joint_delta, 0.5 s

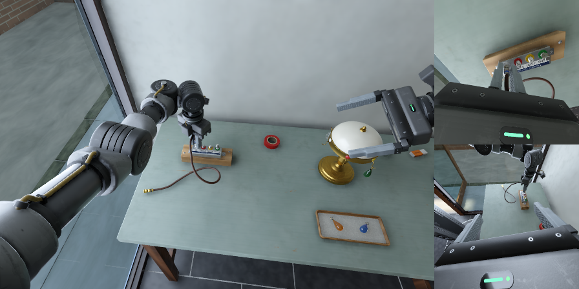R joints 64 59 -47 105 -65 32 -135, 507 -232 360, 5 87 -49, 98 6 19, 110. L joints 60 -2 -8 27 -62 -83 -145, 671 149 79, 0 0 -100, -54 -84 0, 16. Torso joints 818. Camera 128 9 711, 65 8 -76, 12 -99 0

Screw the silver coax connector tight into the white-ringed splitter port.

L569463725490301277794526
